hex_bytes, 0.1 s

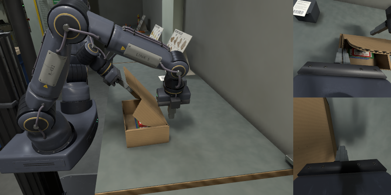R 82 386 640, -1 96 27, 99 -2 10, 0. L -82 329 774, 68 73 11, 19 -2 -98, 2. Base. Camera 462, -1 43 90, 100 3 0

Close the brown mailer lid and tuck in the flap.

8857D685F8177F87CDFFF800800800800800800FFE800800800
